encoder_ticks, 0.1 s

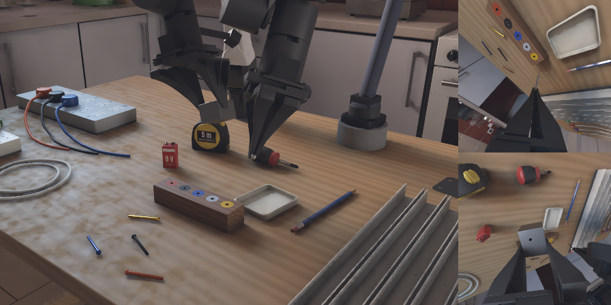R joints 28 11 92 61 71 12, 336 -82 135, 8 42 -91, -34 87 37, 40. L joints 37 13 93 55 114 83, 402 80 120, 48 14 -86, -70 66 -28, 3. Camera 834 503 377, -62 -68 -39, -74 67 0
2363,2171,3092,2743,2852,2180,40,2466,2191,3103,2679,3342,2993,3

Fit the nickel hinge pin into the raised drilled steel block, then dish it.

2363,2170,3093,2742,2851,2181,30,2512,2148,3140,2653,3384,2946,0
